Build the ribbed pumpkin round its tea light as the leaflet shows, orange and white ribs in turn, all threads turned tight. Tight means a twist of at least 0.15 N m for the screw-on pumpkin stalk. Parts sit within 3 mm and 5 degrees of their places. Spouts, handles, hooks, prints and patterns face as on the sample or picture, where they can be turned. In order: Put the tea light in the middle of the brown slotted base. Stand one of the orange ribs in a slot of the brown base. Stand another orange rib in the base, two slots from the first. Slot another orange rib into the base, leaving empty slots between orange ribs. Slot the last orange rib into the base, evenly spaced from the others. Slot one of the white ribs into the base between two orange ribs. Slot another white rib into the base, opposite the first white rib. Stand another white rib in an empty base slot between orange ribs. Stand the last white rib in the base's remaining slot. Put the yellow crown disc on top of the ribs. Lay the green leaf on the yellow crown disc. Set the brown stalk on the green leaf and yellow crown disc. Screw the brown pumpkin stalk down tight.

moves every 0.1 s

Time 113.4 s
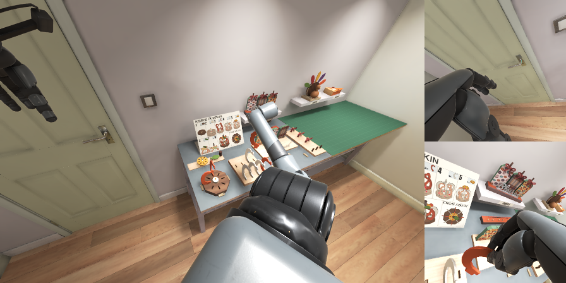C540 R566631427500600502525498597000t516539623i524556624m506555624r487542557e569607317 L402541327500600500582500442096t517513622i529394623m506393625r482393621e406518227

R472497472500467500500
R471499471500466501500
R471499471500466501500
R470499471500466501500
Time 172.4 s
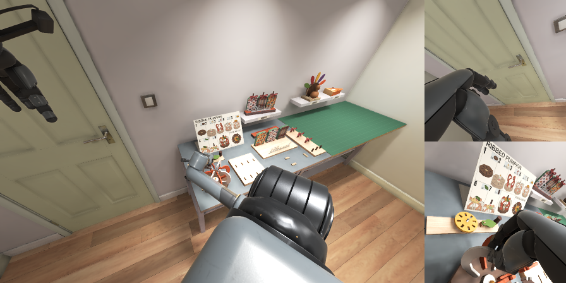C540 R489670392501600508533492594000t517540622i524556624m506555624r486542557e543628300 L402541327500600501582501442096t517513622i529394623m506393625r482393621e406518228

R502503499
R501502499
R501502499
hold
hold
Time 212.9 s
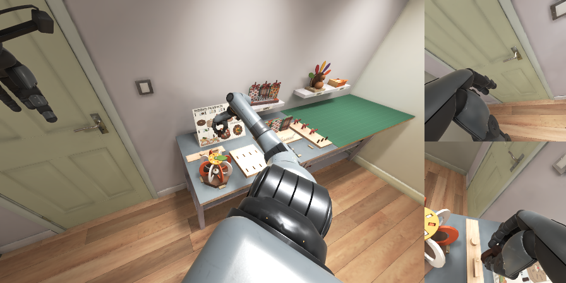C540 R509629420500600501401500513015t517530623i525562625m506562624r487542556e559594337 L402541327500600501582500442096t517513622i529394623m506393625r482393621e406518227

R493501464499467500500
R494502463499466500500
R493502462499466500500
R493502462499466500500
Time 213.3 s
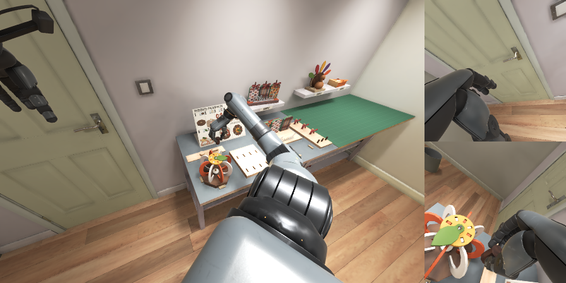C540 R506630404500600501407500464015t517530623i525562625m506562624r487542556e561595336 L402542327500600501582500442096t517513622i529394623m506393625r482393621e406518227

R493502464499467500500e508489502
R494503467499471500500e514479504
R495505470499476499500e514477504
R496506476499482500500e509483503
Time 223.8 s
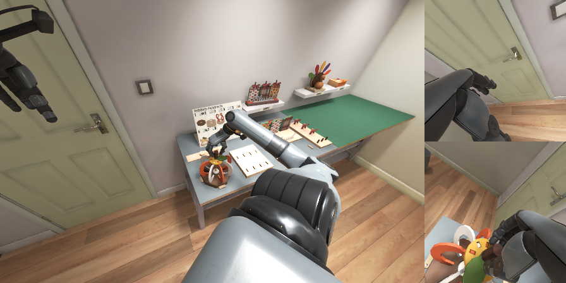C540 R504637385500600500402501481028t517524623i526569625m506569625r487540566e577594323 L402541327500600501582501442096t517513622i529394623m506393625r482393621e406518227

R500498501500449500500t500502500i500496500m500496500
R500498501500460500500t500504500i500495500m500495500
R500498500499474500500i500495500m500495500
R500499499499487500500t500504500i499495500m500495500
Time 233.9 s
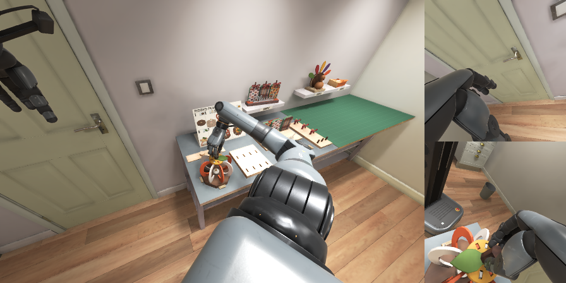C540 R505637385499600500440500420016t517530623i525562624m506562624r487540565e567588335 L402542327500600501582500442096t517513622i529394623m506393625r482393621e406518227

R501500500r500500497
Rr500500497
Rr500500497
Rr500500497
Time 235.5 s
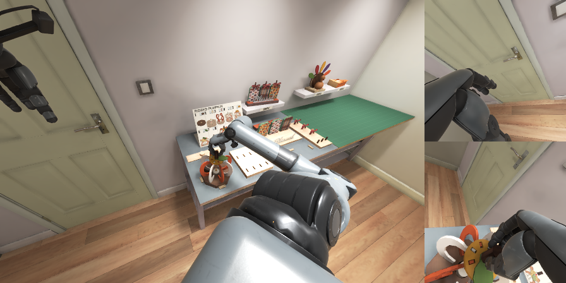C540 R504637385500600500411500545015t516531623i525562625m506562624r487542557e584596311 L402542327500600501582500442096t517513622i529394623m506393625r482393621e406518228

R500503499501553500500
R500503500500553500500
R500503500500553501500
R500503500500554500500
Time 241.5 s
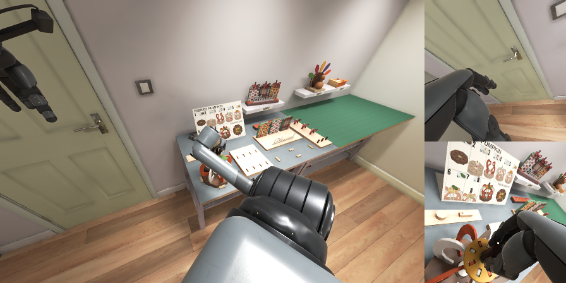C540 R504637385500600500537500593019t517529624i525566625m506563624r486542556e556621307 L402541327500600501582500442096t517513622i529394623m506393625r482393621e406518228

R500500499500449500500t500494500i501506500m500507500r500499502
R500499499500447500500t500496500i500505500r500499505
R501499499500447501500i500503500r500498507
R501499499500447501500m500501500r500498506
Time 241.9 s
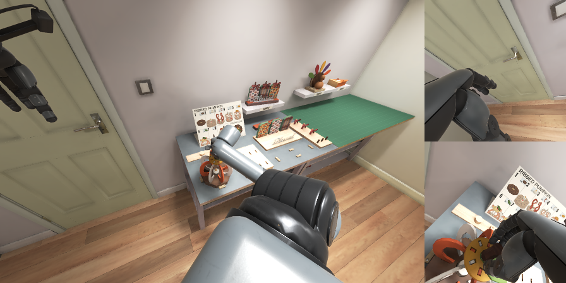C540 R504638385500600499462501592029t517525624i526570625m506570624r487540562e574612301 L402541327500600501582500442096t517513622i529394623m506393625r482393621e406518228

R501498499500446501500i500499500r500499505
R501498500500446501500
R501499501500447501500
R501499501500448501500e502476529
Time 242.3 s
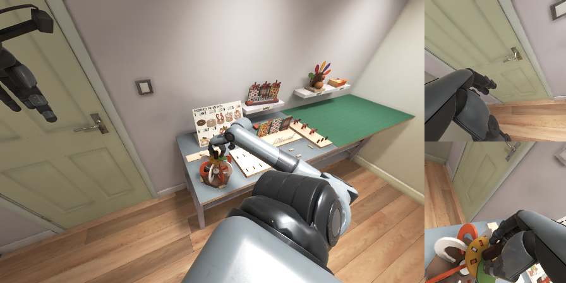C540 R505638384501600500408501538028t517524624i526569625m506570624r487540566e584598308 L402541327500600501582501442096t517513622i529394623m506393625r482393621e406518227

R500498501500447501500r500500501
R500498501500446500500
R500498501500446500500
R499498501499447500500
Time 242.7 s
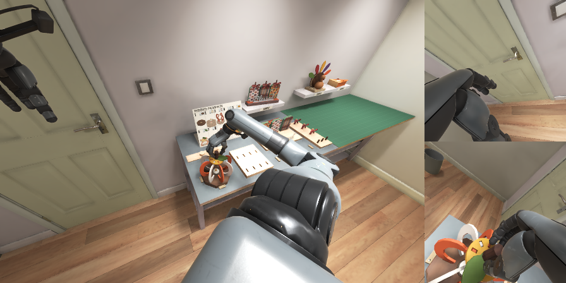C540 R505637385500600501408500462028t517524624i526569625m506570624r487540567e578591323 L402541327500600501582501442096t517513622i529394623m506393625r482393621e406518227

R499498501499449500500t500503500i500496500m500497500
R500498501499460500500t500505500i499494500m500495500
R500498500500473500500t500505500i499494500m500495500
R500499500500487500500t500504500i499494500m500495500
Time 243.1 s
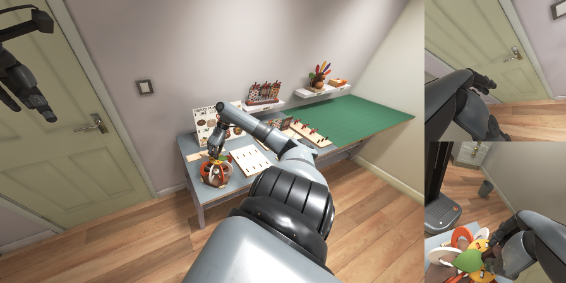C540 R505637385499600500439500421019t517529624i525564625m506565625r487540567e568587335 L402542327500600501582501442096t517513622i529394623m506393625r482393621e406518227

R501499500500496500500t500504500i499493500m500495500
Rt500499500i500498499m500495500
Rt500505499i500496498m500499499
R500501500500502500500t501511497i500494498m500497498r500500497
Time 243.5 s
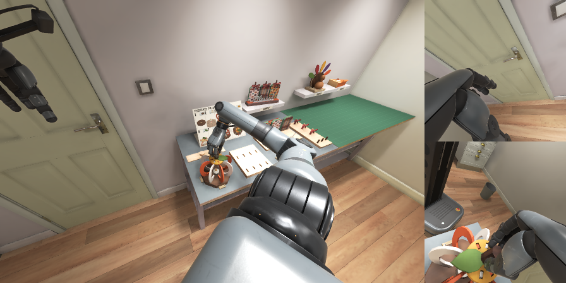C540 R505637385499600500440500420017t517529624i525562625m506563625r487540567e567587336 L402541327500600501582501442096t517513622i529394623m506393625r482393621e406518228

R500502500500507500500t502517495i499491497m500494497
R501502500500513500500t501513496i499492498m500495498r500500497
R501502499500524500500t502513496i499492497m500494497r500500497
R500502499500535500500t502514496i499491497m500493497r500500497
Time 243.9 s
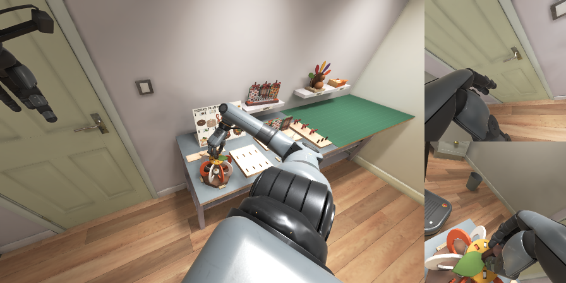C540 R505637385500600500421500439015t516531623i525561625m506562624r487540562e571588332 L402541327500600501582500442096t517513622i529394623m506393625r482393621e406518228

R500502499500544500500r500500497
R501502499500550500500r500500497
R501502500500553500500
R501502500500554501500r500501498
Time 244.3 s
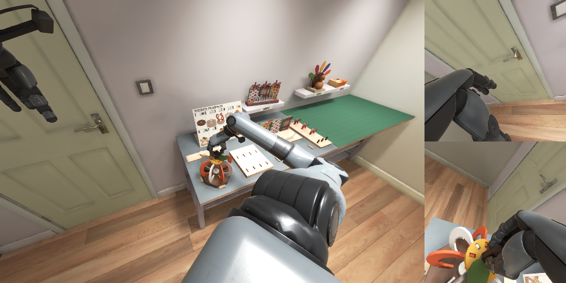C540 R505637385501600500400501508014t516531623i525561625m506563624r487540559e582592318 L402541327500600501582500442096t517513622i529394623m506393625r482393621e406518228

R500502500500554501500e514512464
R500502500500554501500
R500502500501553500500t503514496r500501499e495526474
R500502500501553500500
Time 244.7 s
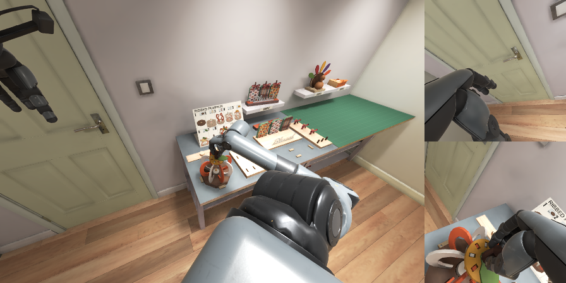C540 R504637385500600500435500576014t517531623i525562625m506563624r487541558e585599306 L402541327500600501582500442096t517513622i529394623m506393625r482393621e406518228

R500502500500554501500
R500502500500554501500r500501499
R500502500500554500500
R500502500500554499500
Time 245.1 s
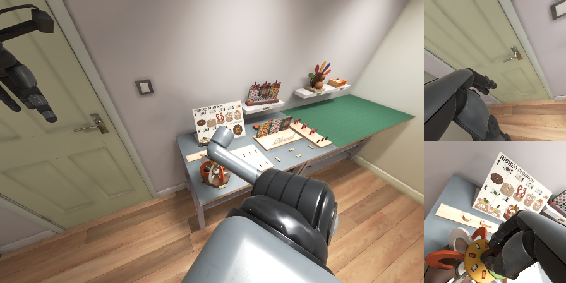C540 R504637385499600500507500600014t517531623i525562625m506562624r486543557e572613304 L402541327500600501582501442096t517513622i529394623m506393625r482393621e406518228

R500502500500554499500
R500502500500552500500e449519517
R500502500500541500500
R501502499500526499500t502510497i500494498m500495498e465511504
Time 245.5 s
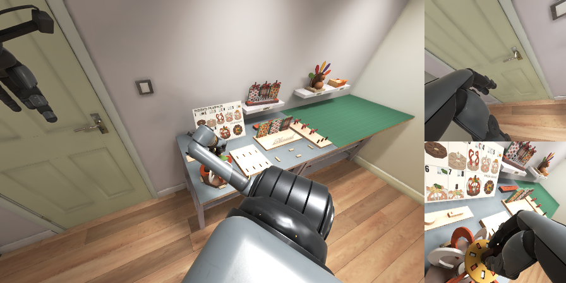C540 R504637386499600501566500575014t516531623i525561625m506563624r486543557e552621310 L402542327500600501582500442096t517513622i529394623m506393625r482393621e406518227

R501502498499508499500t501503500i500499500m500499500
R501502498499492499500t501500500i500501500m500501500
R501502498500477500500t501499500i500502500m500501500
R501502498500469500500t501498500i500502500m500502500
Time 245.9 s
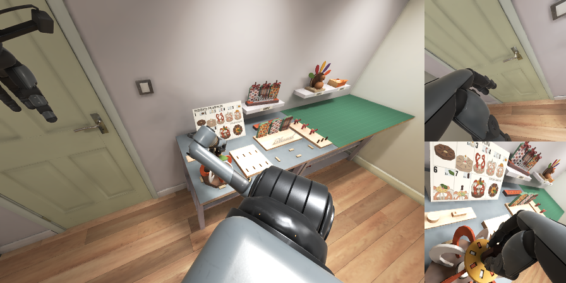C540 R504637385500600500557500582017t517530623i525563625m506564624r486543557e552622308 L402542327500600501582500442096t517513622i529394623m506393625r482393621e406518227

R501501499500472500500t500497500i500502500m500503500
R500501499500478500500t499495500i501506500m500505500r500499502
R500500499500481500500r500499505
R500499500500483500500t500498500r500498506
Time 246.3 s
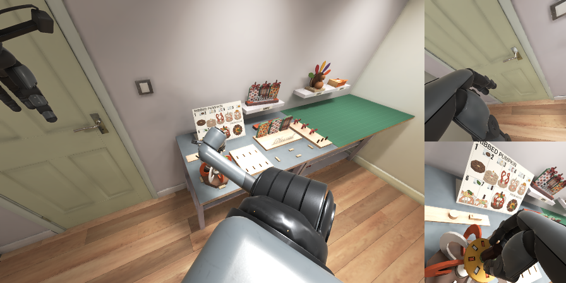C540 R504638385500600500521500598028t517525623i526570625m506569624r487541560e562619304 L402541327500600501582500442096t517513622i529394623m506393625r482393621e406518227

R500500500500483500500i500501500r500499506
R501500499500479500500r500499505
R501500499500466500500i500499500e530482493
R501499499500454500500r500500502
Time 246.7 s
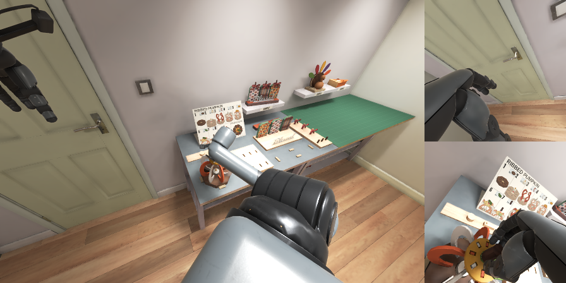C540 R504638385500600500489500599028t517525623i526570625m506569624r487540566e571614302 L402541327500600501582500442096t517513622i529394623m506393625r482393621e406518227

R502499499500448500500
R502499500500448501500
R501499501499448501500
R501499501499447500500e511469525
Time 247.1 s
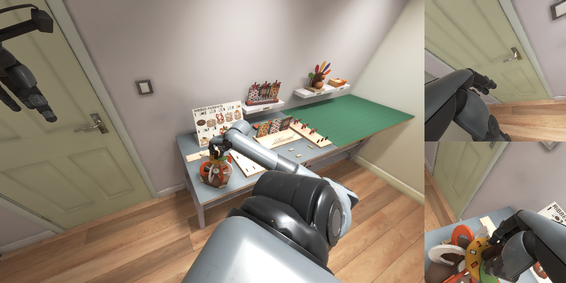C540 R504638385501600500417501556028t517525623i526569625m506569624r487540566e584600305 L402541327500600501582501442096t517513622i529394623m506393625r482393621e406518228

R500498501500447500500
R500498501500447501500e490484534
R500498501499447500500
R500499501499446500500
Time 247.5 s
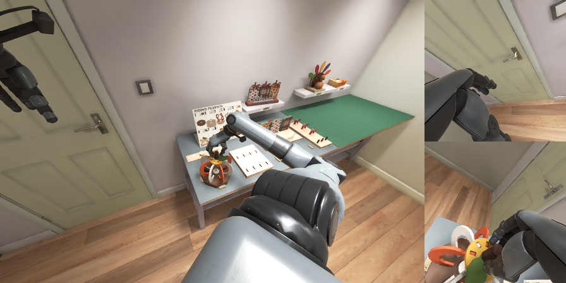C540 R505638385500600501402500481028t517525623i526569625m506569624r487540566e581592319 L402542327500600501582501442096t517513622i529394623m506393625r482393621e406518227

R500499501499447500500
R500499501499450500500t500503500i500496500m500497500
R501498501499460500500t500505500i499494500m500496500
R501498500500474499500i499494500m500496500
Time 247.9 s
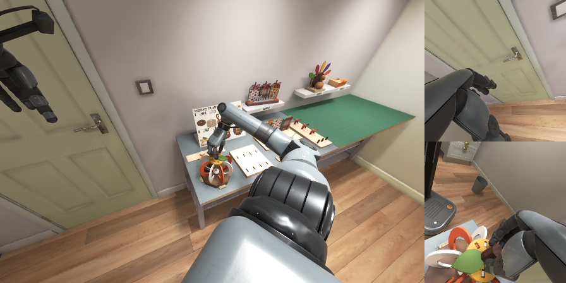C540 R505637385499600500431499428023t517527623i525566625m506567624r487540566e570588333 L402542327500600501582501442096t517513622i529394623m506393625r482393621e406518227

R501499499500487499500t500504500i499494500m500496500
Rt500504500i499494499m500496500
Rt500499500i500498499m500496500
Rt500501500i500497499m500501500
R500500500500501500500t501509498i499494499m500497499r500500499
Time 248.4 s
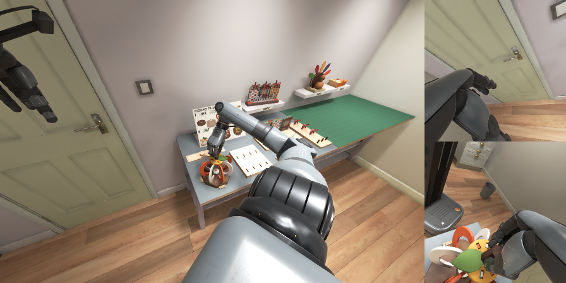C540 R505637385500600500439500420018t517528624i525563625m506563625r487540566e567587336 L402542327500600501582501442096t517513622i529394623m506393625r482393621e406518227

R500502500500506500500t502521493i499488496m500492496r500500497
R500503500500513500500t503529489i499484494m500487494
R501502499500524500500t503528489i499484494r500500497
R500502499500535500500t505530487i499483493m500486493r500500497
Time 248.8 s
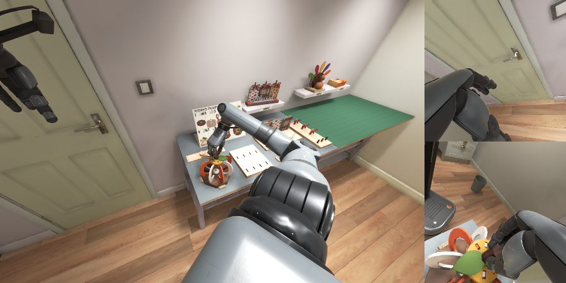C540 R505638385500600500425500434013t515532623i525560624m506563624r487540563e571588332 L402542327500600501582500442096t517513622i529394623m506393625r482393621e406518228

R500502500500544500500t507531487r500500497
R500502500500551500500i499484494m500485493r500500497
R500502500500554501500m500484493r500500497
R501502500501554501500
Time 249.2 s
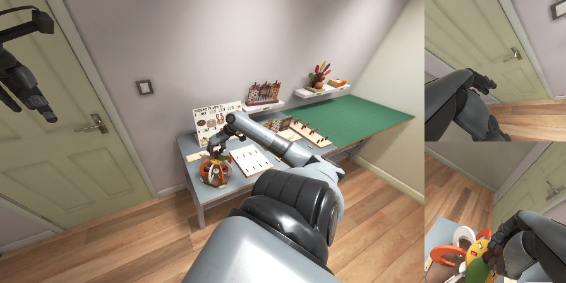C540 R504638385500600500400500498012t510532623i524558624m506564624r487540559e582592318 L402542327500600501582500442096t517513622i529394623m506393625r482393621e406518228

R500500501500500500500t513531487i499487495r500501498e500500500
hold
R500501503t514531487r500501499
hold
